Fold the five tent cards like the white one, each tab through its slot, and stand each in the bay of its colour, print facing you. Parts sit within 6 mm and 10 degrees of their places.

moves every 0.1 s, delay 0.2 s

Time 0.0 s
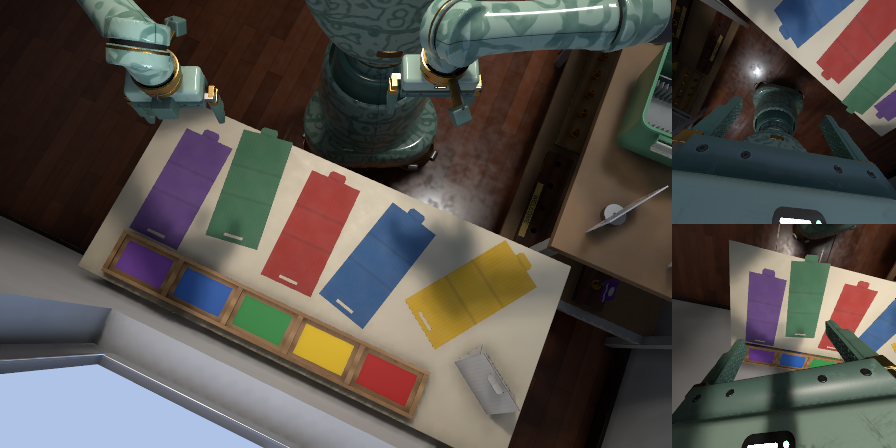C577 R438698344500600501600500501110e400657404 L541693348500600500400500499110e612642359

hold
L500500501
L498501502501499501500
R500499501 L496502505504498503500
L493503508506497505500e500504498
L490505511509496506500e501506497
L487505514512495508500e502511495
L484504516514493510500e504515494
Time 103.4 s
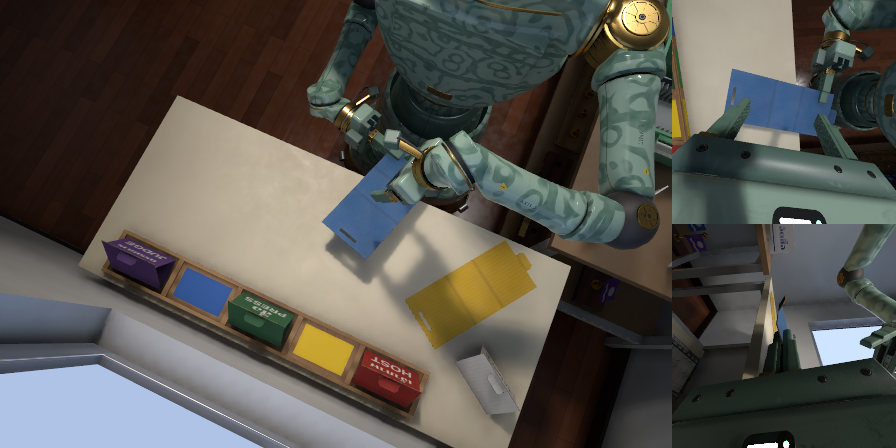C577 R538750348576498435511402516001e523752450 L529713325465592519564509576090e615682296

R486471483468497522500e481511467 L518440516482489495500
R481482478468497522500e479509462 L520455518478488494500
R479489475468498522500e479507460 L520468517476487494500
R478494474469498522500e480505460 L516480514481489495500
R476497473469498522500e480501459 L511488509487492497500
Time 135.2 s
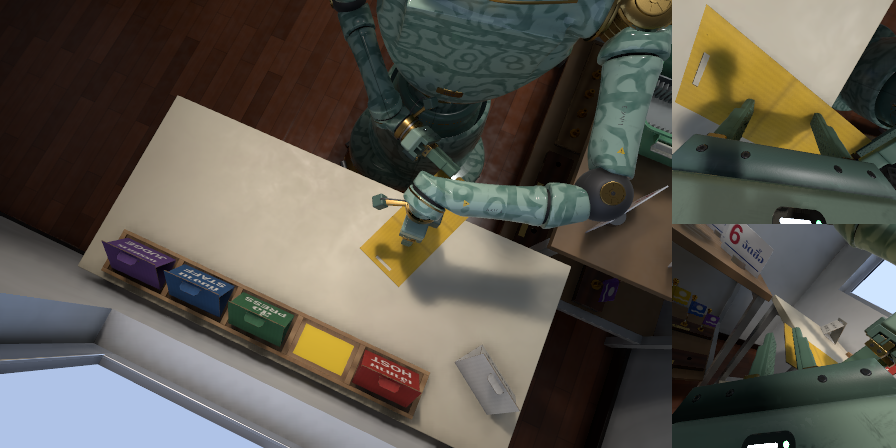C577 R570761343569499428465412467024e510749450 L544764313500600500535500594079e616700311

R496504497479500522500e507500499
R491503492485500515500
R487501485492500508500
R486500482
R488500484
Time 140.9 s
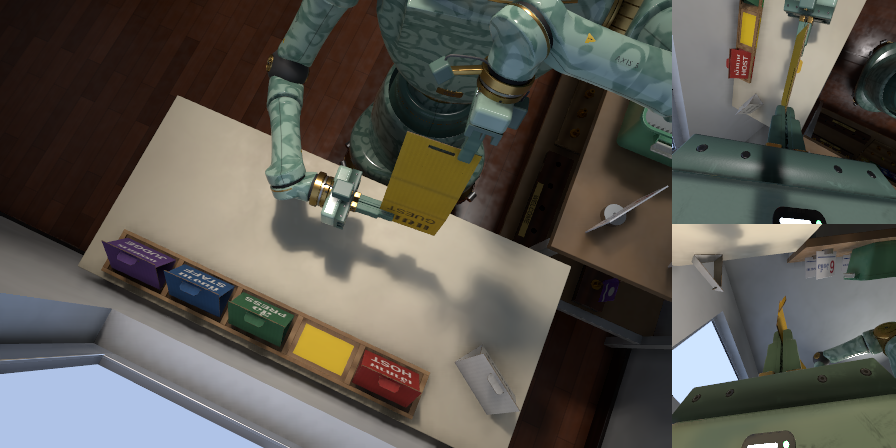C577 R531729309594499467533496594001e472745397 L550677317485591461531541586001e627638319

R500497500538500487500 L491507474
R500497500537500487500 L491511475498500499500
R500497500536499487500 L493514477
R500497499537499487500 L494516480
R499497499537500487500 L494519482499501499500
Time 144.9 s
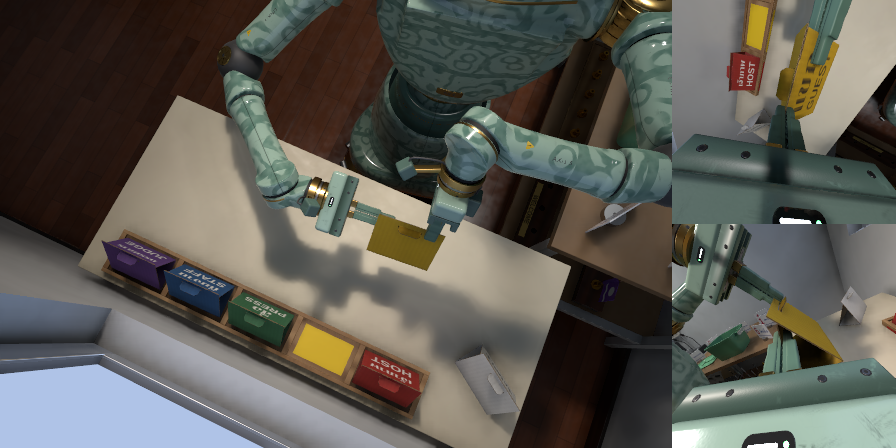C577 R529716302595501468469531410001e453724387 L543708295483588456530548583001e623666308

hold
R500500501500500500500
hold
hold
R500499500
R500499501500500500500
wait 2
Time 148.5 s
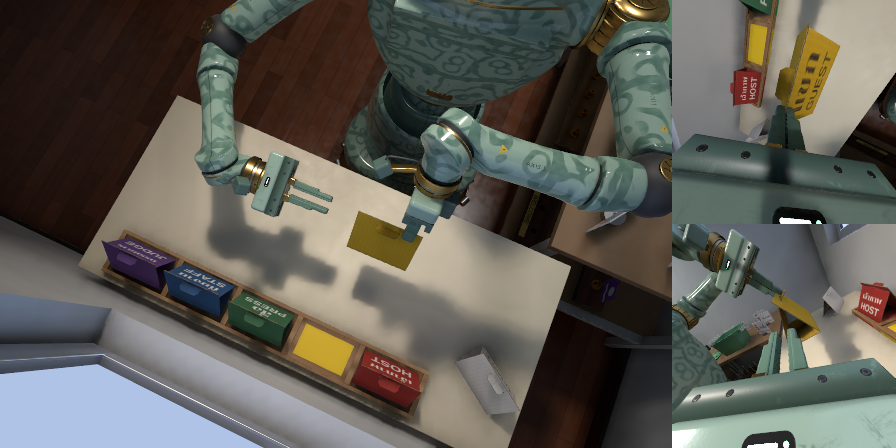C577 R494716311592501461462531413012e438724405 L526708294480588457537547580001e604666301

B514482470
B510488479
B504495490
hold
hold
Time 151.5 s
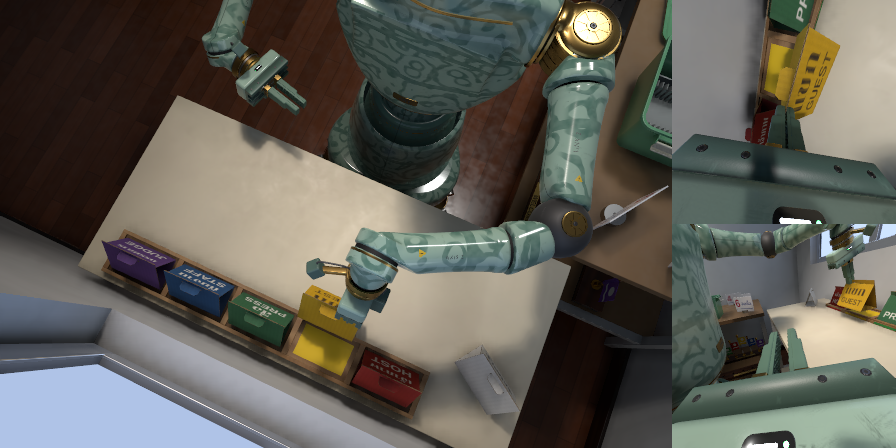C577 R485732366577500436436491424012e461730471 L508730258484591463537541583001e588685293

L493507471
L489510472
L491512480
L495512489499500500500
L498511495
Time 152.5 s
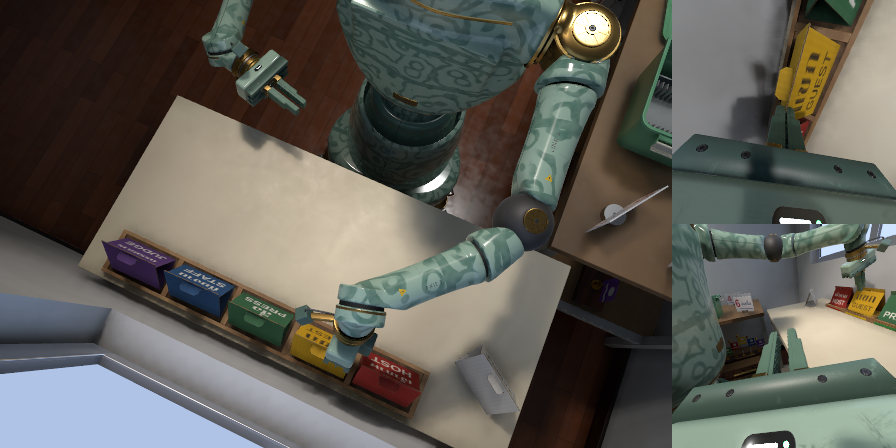C577 R485732366577500436436491424012e461730471 L503739242484591462537542583001e577690296

hold
L500500500500500500515
hold
hold
L501499501
hold
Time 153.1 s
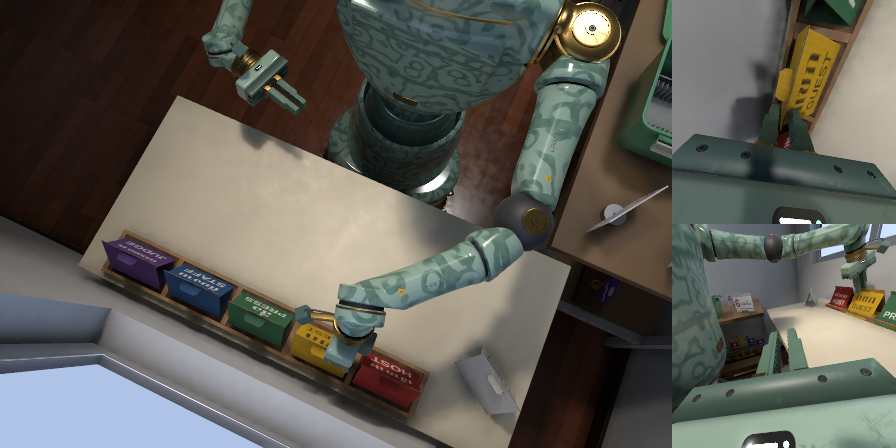C577 R485732366577500436436491424012e461730471 L503740242484591462537542583016e577690296

L501498501
L500497501
L501495502
L502492503
L502487505
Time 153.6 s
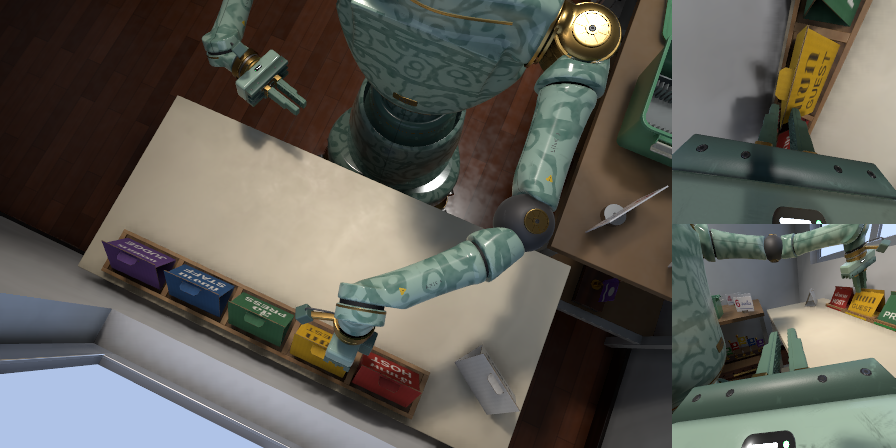C577 R485732366577500436436491424012e461730471 L504739243484591462537542583016e577690296

L504481509
L506475514
L511475524
L516481537e529487493
L521489545
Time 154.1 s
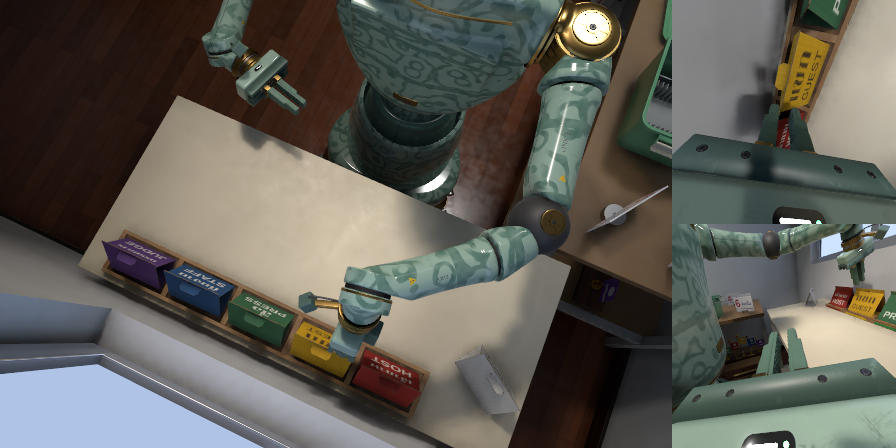C577 R485732366577500436436491424012e461730471 L507728250484591461537542583016e584685294

L523493548
L521497545
L518498541
L515499533
L511499524
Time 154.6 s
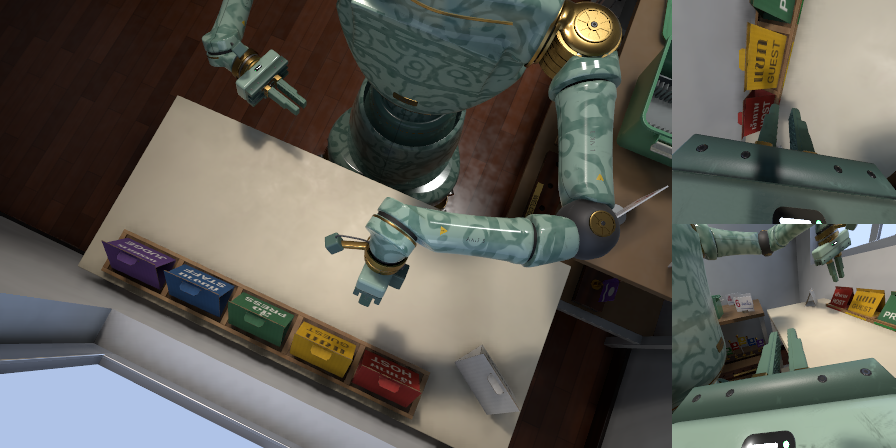C577 R485732366577500436436491424012e461730471 L518725274484591461537542583016e599680291

L507500515
L503500507
L501499502500500500500
hold
hold
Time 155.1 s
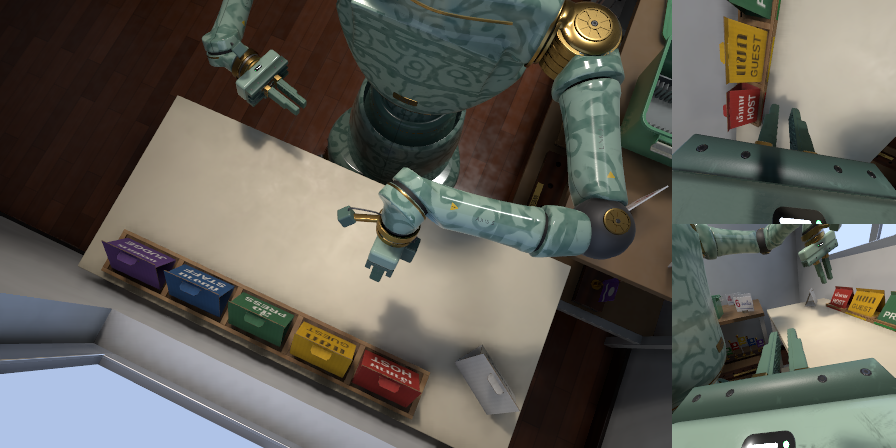C577 R485732366577500436436491424012e461730471 L521724281484591461537542583016e601678291

hold
hold
hold
hold
hold
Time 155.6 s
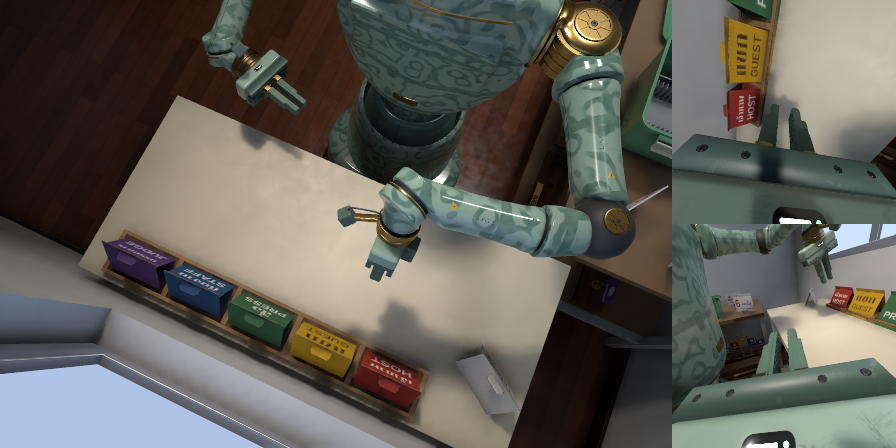C577 R485732366577500436436491424012e461730471 L521724281484591461537542583016e601678291

hold
hold
hold
hold
hold
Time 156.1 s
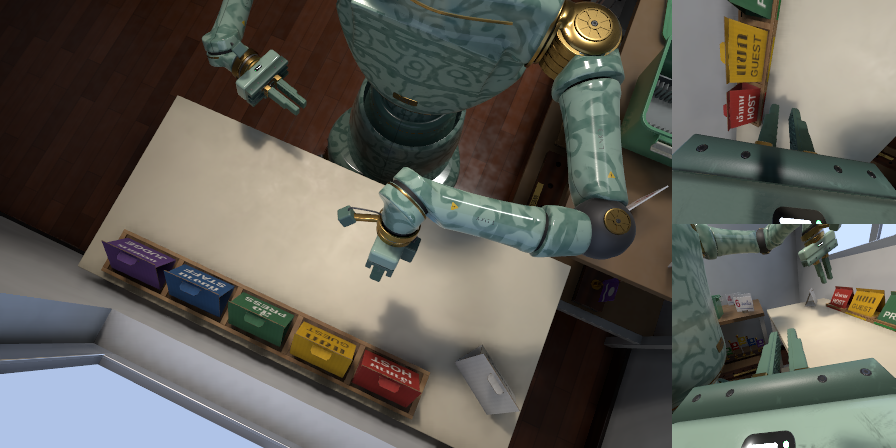C577 R485732366577500436436491424012e461730471 L521724281484591461537542583016e601678291

done
